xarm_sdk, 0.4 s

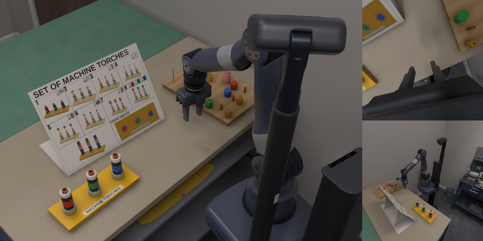R 437 30 115, 4 1 -100, 2 -100 -1, 42. Base. Camera -514 693 1147, 62 -40 -67, -54 -84 0
arm.set_servo_cartesian([437.3, 29.8, 115.2, -179.6, -2.2, 1.0])
arm.set_gripper_position(327)
base.move(0.0, 0.0, 0.0)

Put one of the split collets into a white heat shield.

arm.set_servo_cartesian([464.7, -68.4, 93.2, -180.2, -0.9, -8.7])
base.move(0.0, -0.1, 0.0)
